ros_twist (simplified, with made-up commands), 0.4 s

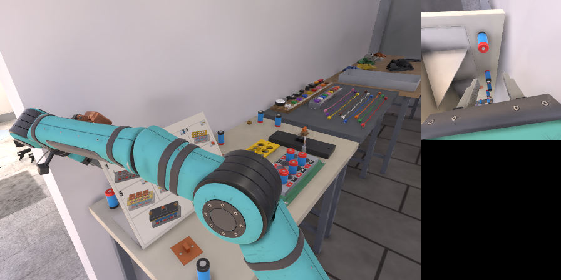R 909 -197 183, -9 -57 -82, 99 -16 0, 52. Base. Camera 292 273 605, 36 -81 -46, -92 -39 -5

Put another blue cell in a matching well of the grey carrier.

twist: {linear: {x: -0.014, y: -0.004, z: -0.124}, angular: {x: -0.12, y: 0.03, z: -0.32}}
gripper: {position: 0.052}
cmd_vel: {linear: {x: 0.000, y: 0.000}, angular: {z: 0.000}}
